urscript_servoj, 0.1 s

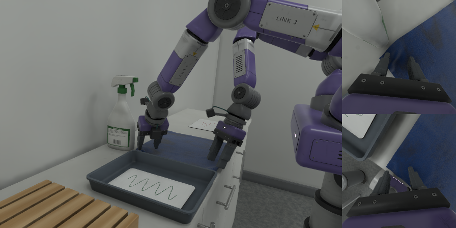R joints -6 66 17 125 44 -32 102, 355 62 32, 25 28 -93, 71 -70 -2, 50. L joints -8 69 -17 81 55 17 86, 603 71 33, 34 -33 -88, -70 -72 0, 50. Torso joints 317. Camera 214 767 338, 39 -89 -23, -91 -42 7
servoj([-0.1084, 1.1462, 0.2929, 2.1885, 0.7607, -0.5548, 1.7867]) # right
rq_move(119) # right
servoj([-0.1419, 1.2087, -0.2883, 1.4082, 0.9557, 0.3035, 1.5021]) # left
rq_move(119) # left
set_torso([0.317])

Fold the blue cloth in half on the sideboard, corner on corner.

servoj([-0.1420, 1.2085, -0.2879, 1.4096, 0.9563, 0.3018, 1.5018]) # left
